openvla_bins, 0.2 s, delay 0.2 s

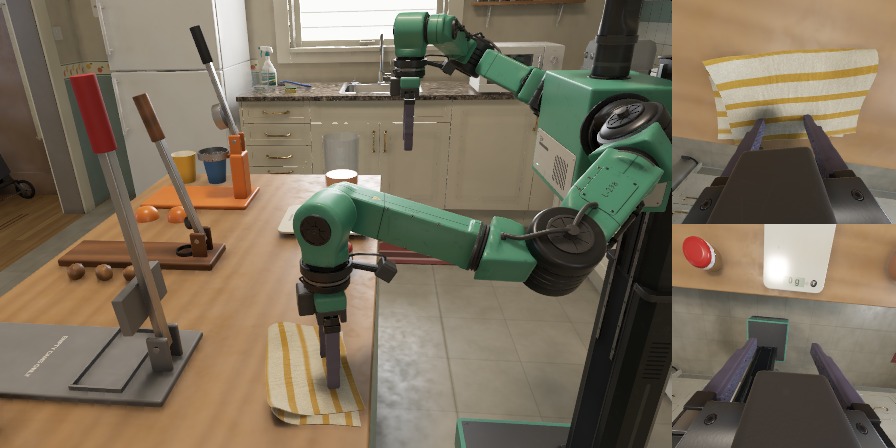R 160 -189 1070, 3 91 41, 10 -41 91, 80. L -10 204 700, 2 91 40, -17 -39 90, 57. Camera 485, -2 -91 -41

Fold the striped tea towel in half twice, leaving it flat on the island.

128 128 128 128 128 128 255 114 118 122 126 126 136 211
